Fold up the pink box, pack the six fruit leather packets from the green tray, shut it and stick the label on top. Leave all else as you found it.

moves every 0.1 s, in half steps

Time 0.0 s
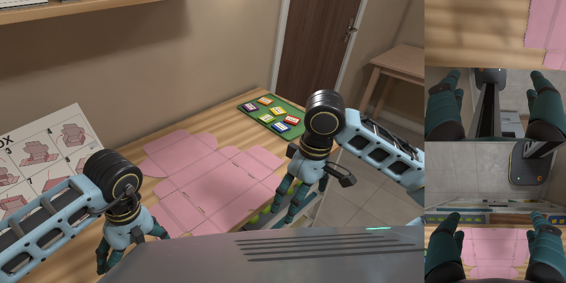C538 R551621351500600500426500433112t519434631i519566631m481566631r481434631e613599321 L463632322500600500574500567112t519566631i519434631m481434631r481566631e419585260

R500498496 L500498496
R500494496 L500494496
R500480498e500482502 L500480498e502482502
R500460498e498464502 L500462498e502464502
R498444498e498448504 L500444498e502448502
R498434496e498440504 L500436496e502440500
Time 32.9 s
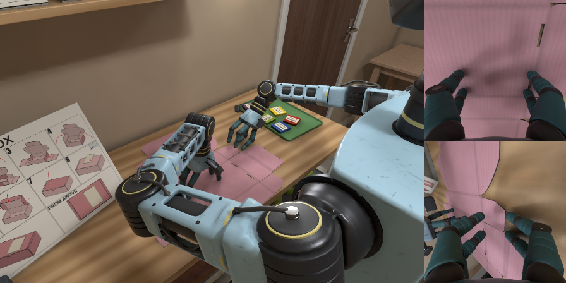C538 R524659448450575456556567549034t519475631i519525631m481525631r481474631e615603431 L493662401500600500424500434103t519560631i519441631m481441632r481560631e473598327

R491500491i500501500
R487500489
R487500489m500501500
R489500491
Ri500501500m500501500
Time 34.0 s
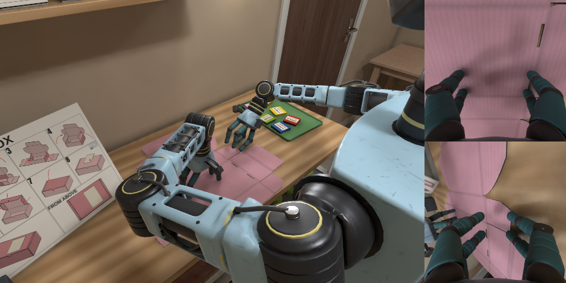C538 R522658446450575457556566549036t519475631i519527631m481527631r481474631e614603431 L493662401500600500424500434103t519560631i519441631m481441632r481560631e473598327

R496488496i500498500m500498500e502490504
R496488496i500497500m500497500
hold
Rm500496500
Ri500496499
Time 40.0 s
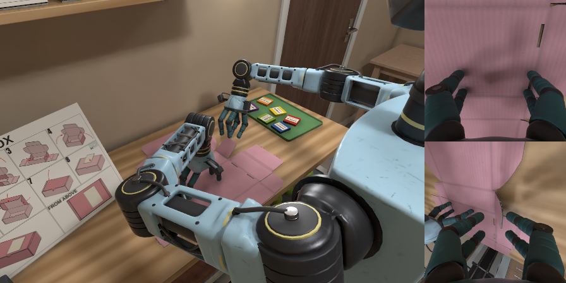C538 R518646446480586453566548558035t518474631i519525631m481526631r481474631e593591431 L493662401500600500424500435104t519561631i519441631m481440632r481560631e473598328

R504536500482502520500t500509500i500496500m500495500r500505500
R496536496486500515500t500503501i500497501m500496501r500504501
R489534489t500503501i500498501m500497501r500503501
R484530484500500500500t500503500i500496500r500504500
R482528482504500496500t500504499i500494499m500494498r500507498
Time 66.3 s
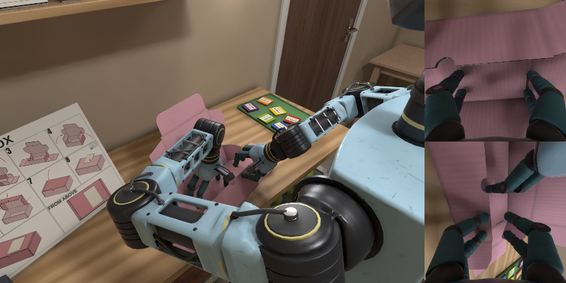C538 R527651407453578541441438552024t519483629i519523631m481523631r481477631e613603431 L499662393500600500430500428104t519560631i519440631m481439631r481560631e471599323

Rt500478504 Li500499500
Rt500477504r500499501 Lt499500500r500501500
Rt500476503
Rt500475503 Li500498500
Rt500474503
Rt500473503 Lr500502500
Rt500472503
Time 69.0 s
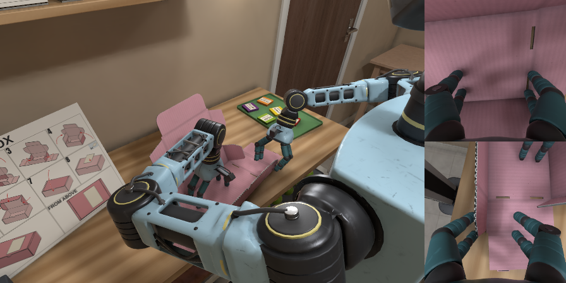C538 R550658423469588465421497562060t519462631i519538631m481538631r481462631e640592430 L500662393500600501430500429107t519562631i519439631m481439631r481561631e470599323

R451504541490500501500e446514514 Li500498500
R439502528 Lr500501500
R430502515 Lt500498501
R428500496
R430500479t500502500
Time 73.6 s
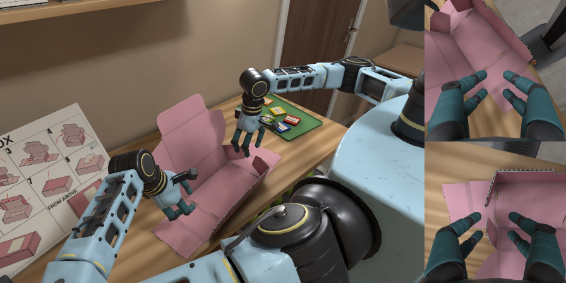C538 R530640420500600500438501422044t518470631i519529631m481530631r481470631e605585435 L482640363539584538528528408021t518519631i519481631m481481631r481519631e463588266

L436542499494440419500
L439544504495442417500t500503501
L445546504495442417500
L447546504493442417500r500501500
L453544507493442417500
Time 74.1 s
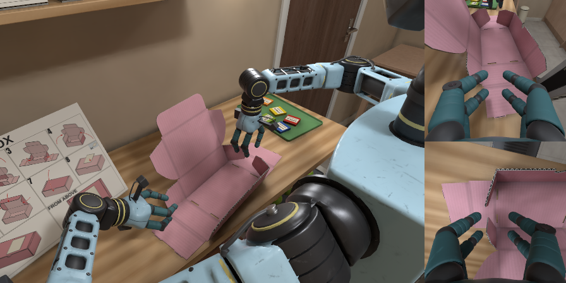C538 R530640420500600500438501422044t518470631i519529631m481530631r481470631e605585435 L470648364562555556571493430023t518520631i519480631m481481631r481520631e465595265

L459542512494444421500
L474534521496456439500
L493526531496470461500e514550522
L512514541498484480500e514544524
L525508547
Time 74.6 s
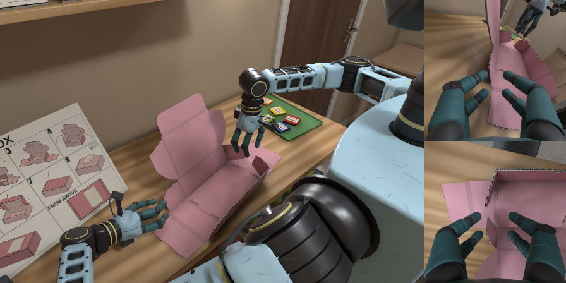C538 R530640420501600500438501422044t518470631i519529631m481530631r481470631e605585435 L465654369561532572578459452023t518520631i519480631m481480631r481520631e467605270

L524502537
hold
hold
L506498503
L512500515
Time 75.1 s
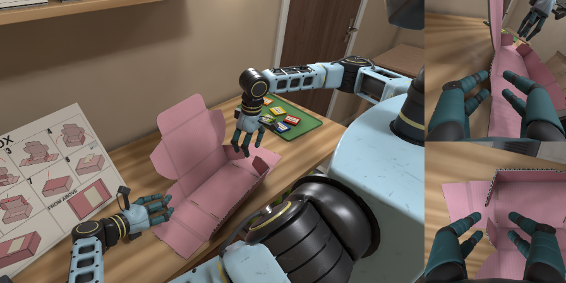C538 R530640420501600500438501421044t518470631i519529631m481530631r481470631e605585435 L468655374561531573578458453023t518520631i519480631m481480631r481520631e468607272

L523502531
L532502544
L531500546t500495500i500505500m500505500r500495500
L524500535
Lt500495500i500505500m500505500r500495500
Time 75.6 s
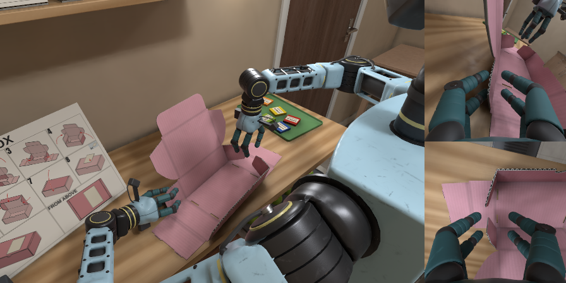C538 R530640420501600500438501422044t518470631i519529631m481530631r481470631e605585435 L472655381561531573578458453017t518516631i519483631m481483631r481517631e468610276

Lt500495500i500505500m500505500r500495500
Lt500495500i500505500m500505500r500495500
Lt500495500i500505500m500505500r500495500
Lt500495500i500505500m500505500r500495500
Lt500495500i500505500m500506500r500495500
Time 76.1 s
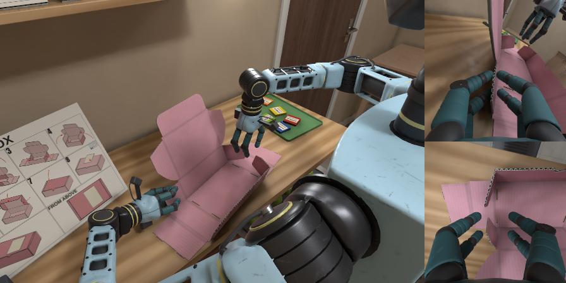C538 R530640420500600500438501422044t518470631i519529631m481530631r481470631e605585435 L473655382561531573578458453002t518509631i519490631m481490631r481510631e468610277

L502498498502500502500t500495500i500505500m500506500r500495500
L504498496507500511500t500498499i500502499m500502499r500499499
L509498495514500520500t500489494i500516491m500516491r500485492
L511498493520500524500t500481488i500530481m500528481r500472482
L513498491523500527500t500476484i500537472m500534473r500464473
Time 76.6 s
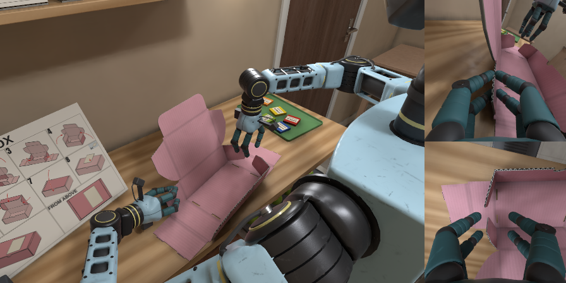C538 R530640420500600500438501422044t518470631i519529631m481530631r481470631e605585435 L474655382558531575581468451000t519505630i519492631m481494631r481507631e469610274

L511498491523500529500t500477485i500536473m500533475r500465474
L511498491523500531500t500478486r500466475
L511498491523500531500
L511500491523500529500
L507500495516500520500
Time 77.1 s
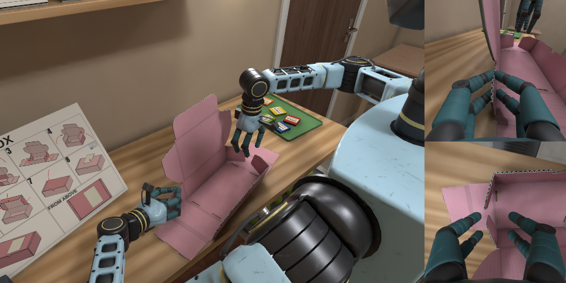C538 R530640420500600500438501422044t518470631i519529631m481530631r481470631e605585435 L475655380552530580585491448000t519505630i519492631m481494630r481507630e471610269

hold
hold
hold
hold
R504522504500498500500t500502500i500497500m500497500r500503500
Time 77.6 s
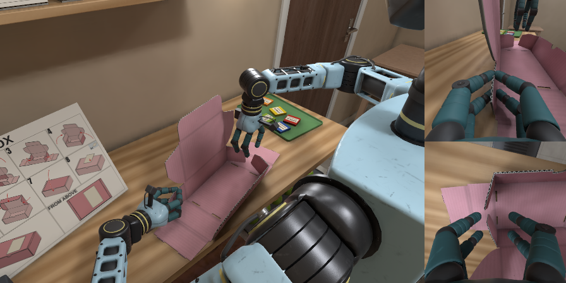C538 R530640420500600500438501422044t518470631i519529631m481530631r481470631e605585435 L476655380551529581585500447000t519505630i519492631m481494630r481507630e472611268

R505544509500494500500t500505499i500492499m500492499r500508498
R507558513t500505500i500496500m500496500r500505500
R505558513500494502500t500504501i500496501m500496501r500504501
R503552508t500500501i500500501m500500501r500500501
R504544502t500504499i500494499m500494499r500506499 Lt500479487i500536472
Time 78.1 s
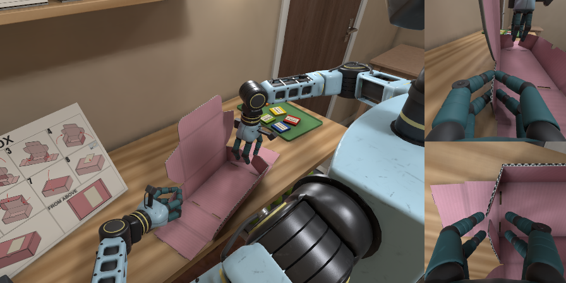C538 R531650422500600500441500419033t518475631i519524631m481525631r481476631e606589435 L476655380551529581585500447000t519505630i519492631m481494630r481507630e472611268

R502538498t500501500i500499500m500499500r500501500
R500532496t500504499i500495499m500495499r500505499
R498522496t500504500i500497500m500497500r500504500
R498514496i500496500m500496500
R499506494t500504501i500497501m500497501r500504501
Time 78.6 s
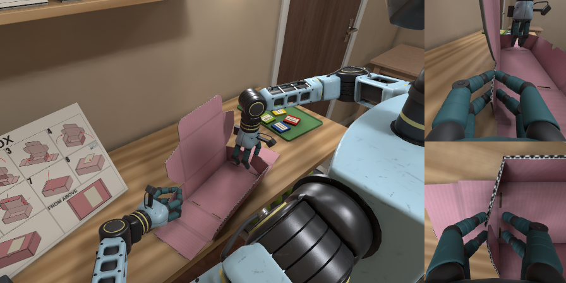C538 R530657422500600500441500419022t518480631i519518631m481519631r481481631e605591434 L476655380551529581585500447000t519505630i519492631m481494630r481507630e472611268

R499502494t500504501i500497501m500497501r500504501
R497500494t500504500i500496500m500496500r500504500
R497500494t500506500i500495500m500495500r500506500
R497498494t500506500i500495500m500495500r500506500
R499498494t500505500i500495500m500495500r500506500
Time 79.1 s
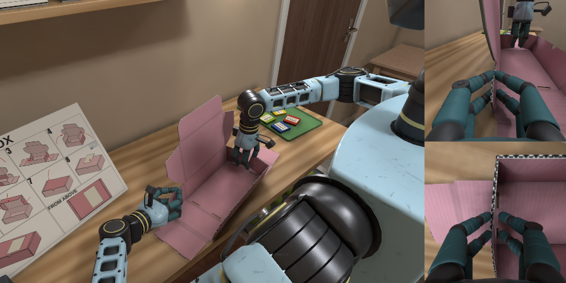C538 R529657421500600500441500419010t518487631i519513631m481514631r481487631e604592434 L476655380551529581585500447000t519505630i519492631m481494630r481507630e472611268

Rt500506500i500495500m500495500r500506500
Rt500506500i500495500m500495500r500506500
R500500498t500506500i500495500m500495500r500506500
Rt500501499i500499500m500495500r500502499
Rt500504498i500495498m500496498r500505497
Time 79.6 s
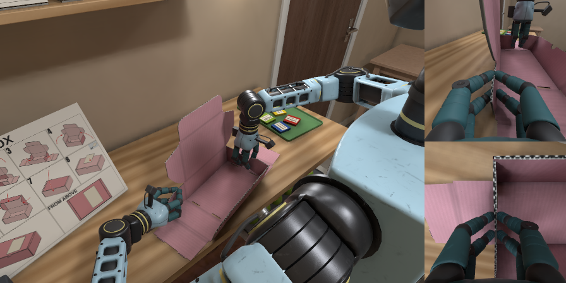C538 R529657420500600500441500419000t518493632i519509632m481509632r481492632e604592434 L476655380551529581585500447000t519505630i519492631m481494630r481507630e472611268

Rt500507496i500490495m500491495r500510494
Rt500509496i500487494m500489494r500514493 Li500537471
Ri500488494r500513494
hold
hold
Ri500489495r500512495
hold
R502498498
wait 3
R501502494t500511495i500483491m500484492r500518491 Lt500482490i500533476m500529480r500469479
R497506492t500514493i500479488m500480489r500522488 Lt500484492i500531479m500526483r500472482
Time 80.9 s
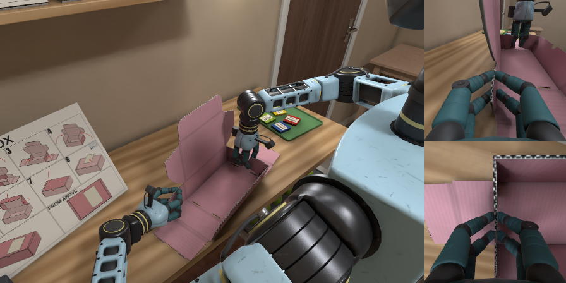C538 R529657420500600500441500419000t518494631i519508631m481508631r481493631e604592434 L476655380551529581585500447000t519505630i519492631m481494630r481507630e472611268

R495508489m500479488r500522487 Lt500486493i500529481m500524485r500474484
R495510489t500514493i500479488 Lt500487493i500528482m500523486r500475485
R497512492 Li500527483m500522487r500476486
R499516494 Lt500490495i500520488m500517491r500482490
R500518498 L502502496500498500500t500496499i500507497m500506498r500494498
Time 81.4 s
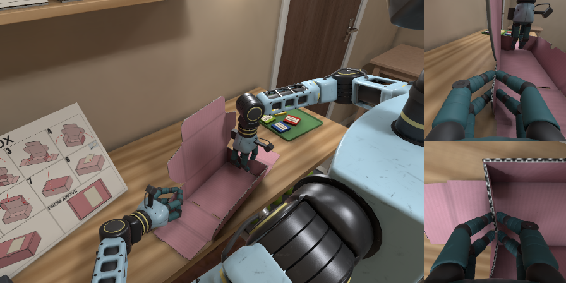C538 R528658418500600501441500419000t518494631i519507631m481507631r481494631e603593433 L476655380551529581585500447000t519506631i519493631m481494631r481507630e472611268

R502522498 L503502494500496500500t500500499i500498500m500499500r500501500
R502524500 L503502490500494500500t500502499i500496500m500498499r500503500
R504528502 L501502488500494500500t500503499i500494500m500496499r500505500
R504530502e496502500 L498500482500494500500t500509500i500491500m500491499r500510500
R506530505e496502500 L494498477i500494500r500507500
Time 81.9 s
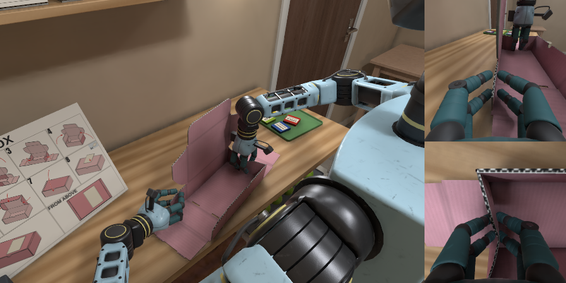C538 R527660418499600501441500419000t517495630i519508631m481508630r481495630e602593433 L476655377548529583587501450009t519512630i519487631m481487631r481512631e472610265

R506530505e496506498 L489500471t500511500i500490500m500489500r500510500e511498473
R506526503 L484500464t500507500e515500471
L477500453e520502466
L476500443498500500500t500505500i500493500m500494500r500507500e516488461
L495500435487504507500t500515500i500484500m500485500r500517500
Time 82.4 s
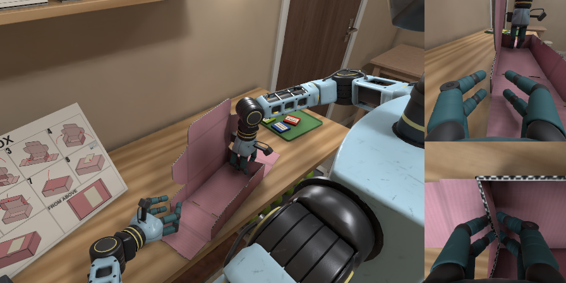C538 R527661418498600501441500419000t517495630i519508631m481508630r481495629e602593433 L473655370547529583587500451029t519523631i519477631m481477631r481522631e475609259

L519500432474512515500
L546500428461518524500
L557502432455520527500
L546502449466516521500
L527500473481510512500
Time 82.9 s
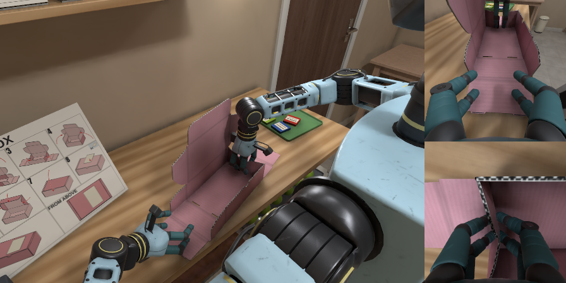C538 R527661418498600501441500419000t517495630i519508631m481508630r481495629e602593433 L479656354548554569582501443059t519537631i519463631m481463631r481538631e472591251

hold
hold
hold
hold
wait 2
L503500506
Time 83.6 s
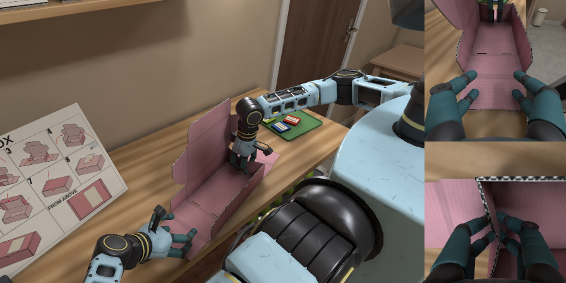C538 R527661418498600501441500419000t517495630i519508631m481508630r481495629e602593433 L480656353548557566581500441059t519538631i519462631m481463631r481538631e471589251

L503500508
hold
hold
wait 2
Lt500506501i500494501m500494501r500505501
Lt500523500i500478500m500477500r500522500
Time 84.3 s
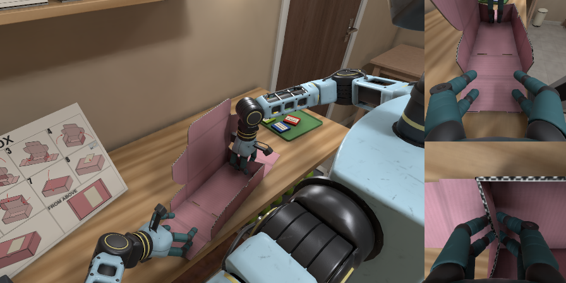C538 R527661418498600501441500419000t517495630i519508631m481508630r481495629e602593433 L481656353548557566581500441062t519539631i519461631m481461631r481539631e471590251

Lt500538493i500460492m500458492r500541492
Lt500546483i500452483m500455485r500544485
Lt500532484i500464483m500464482r500536482
Lt500518487i500480486
Lt500506494
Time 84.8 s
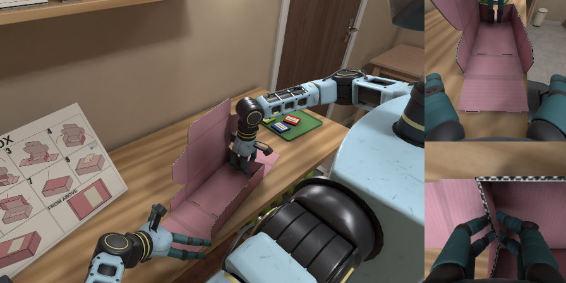C538 R527661418498600501441500419000t517495630i519508631m481508630r481495629e602593433 L481656353549557566581500441112t519592615i519409616m481409616r481590616e471590251

hold
Lt500501499i500501500m500501500r500500501
L509502513r500499501
L519506528r500499501
L528510541500502500500
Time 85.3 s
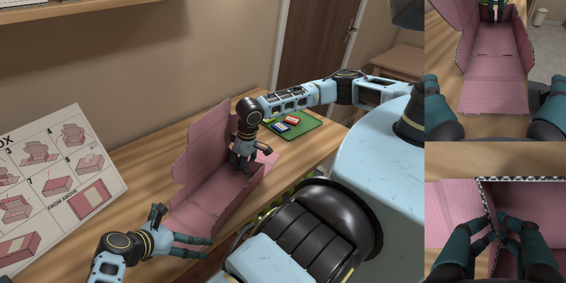C538 R527661418498600501441500419000t517495630i519508631m481508630r481495629e602593433 L482656355549557566581500441112t519591615i519408615m481409616r481592615e471592252

L533512550
L533512552
L533514552t500498502i500503502m500503502
L526510539t500494504i500506504m500506504r500489507
L514504522
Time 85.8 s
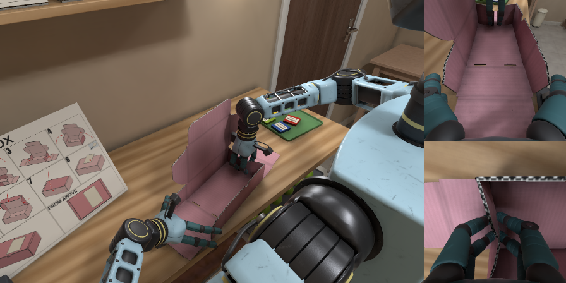C538 R527661418498600501441500419000t517495630i519508631m481508630r481495629e602593433 L487659364549557566580500440112t519590616i519411617m481412617r481592615e472602257

L505500507t500502498i500506503m500505503r500491505
L500496500i500499500m500507504r500495502
Li500499499m500511507r500490506
L498496498i500498499m500511507r500489507
L498496498m500513508r500488508
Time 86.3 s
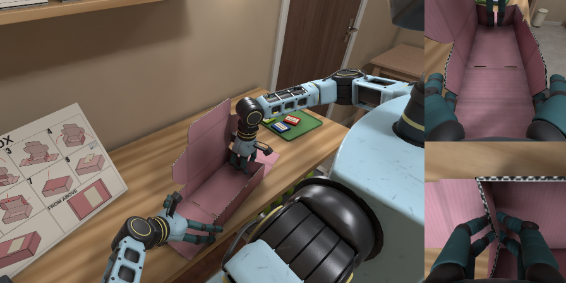C538 R527661418498600501441500419000t517495630i519508631m481508630r481495629e602593433 L488658365549557566580500440112t519589617i519414619m481424625r481576625e472602257

L498496498t500499501i500501501m500502501r500499501
Lt500494504i500509506m500508503r500493502
L500498498t500489507i500517509m500516504r500484504
L498496498t500488508i500521510m500522506r500478506
L498496498t500491506i500517508m500518505r500482505
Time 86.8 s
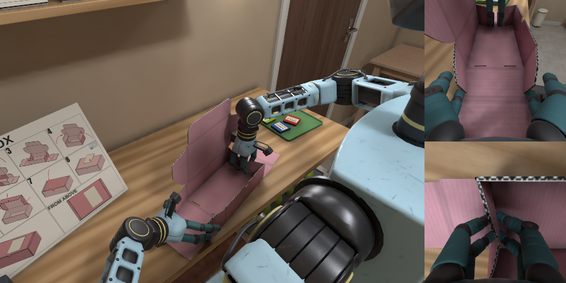C538 R527661418498600501441500419000t517495630i519508631m481508630r481495629e602593433 L488658364549557566580500440112t519581622i519424625m481437630r481564630e472601257

Lt500480508i500526508m500526504r500474504
Lt500478508i500526507m500525501r500475501
Li500519505m500518500r500482500
Lt500490503i500509501m500507497r500492497
Lt500500501i500498499m500495498r500505498
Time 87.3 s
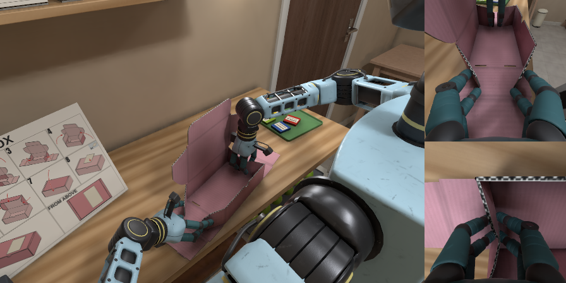C538 R527661418498600501441500419000t517495630i519508631m481508630r481495629e602593433 L487657363549557566580500440087t519556633i519453635m481466634r481536634e472601256

L502498502t500495500i500506497m500502497r500496497
Lt500492498
Lr500495498
Li500506499r500497499
Lt500494500i500507499m500505499r500495499
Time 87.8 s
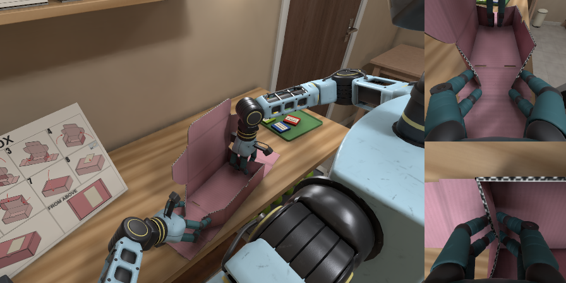C538 R527661418498600501441500419000t517494630i519508631m481508630r481495629e602593433 L487657363549557566580500440076t519549632i519457632m481468631r481532631e472600256

Lt500493500i500508499m500506499r500495499
L504500504t500493500i500508499r500495500
L505500507i500505499
Lt500494499i500508499m500504499r500495499
L505500507
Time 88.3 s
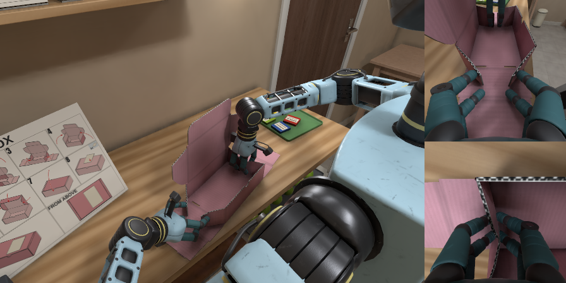C538 R527661418498600501441500419000t517494630i519508631m481508630r481495629e602593433 L487657364549557566580500440062t519542631i519463631m481474630r481526630e472601257

L505500507t500493499i500509499m500506499r500494499
L505500509t500493500m500506500r500494500
L507500509t500493500i500507500m500506500r500494500
L507500509t500493500i500507500m500506500r500495500
L507500511
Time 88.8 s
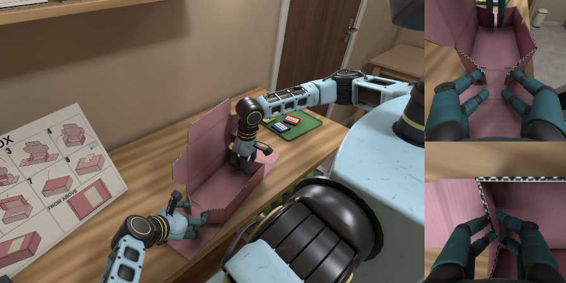C538 R527661418498600501441500419000t517494630i519508631m481508630r481495629e602593433 L488657365549557566580500440048t519534631i519470631m481482629r481518629e472602257

L509498511i500503500
L509500513t500495499i500507499m500504499r500496499
L511500513
L510500515t500496500i500505499m500503500r500497500
L512500515i500502499m500493501r500507501
